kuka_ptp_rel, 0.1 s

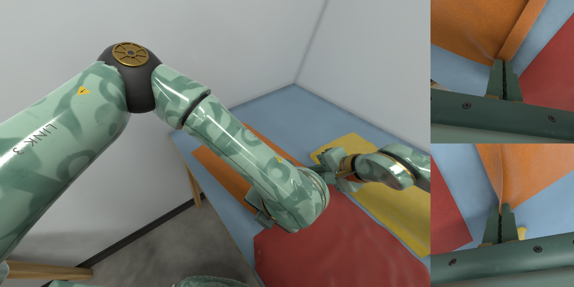R joints 94 74 -105 125 -136 53 -80, 480 -275 843, 45 26 -85, 66 55 51, 2. L joints 111 -13 -111 107 106 -84 -65, 335 -102 851, 21 0 -98, -51 -85 -11, 2. Torso joints 256. Base. Head 6 49. Camera 179 7 1287, 66 7 -75, 10 -100 0

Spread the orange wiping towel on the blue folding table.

R: PTP_REL {A1 -0.27, A2 0.67, A3 0.15, A4 0.20, A5 0.40, A6 -1.18, A7 0.10}
R: GRIP(0.0)
L: PTP_REL {A1 0.72, A2 -0.47, A3 0.06, A4 -0.29, A5 1.07, A6 0.22, A7 3.61}
L: GRIP(0.0)
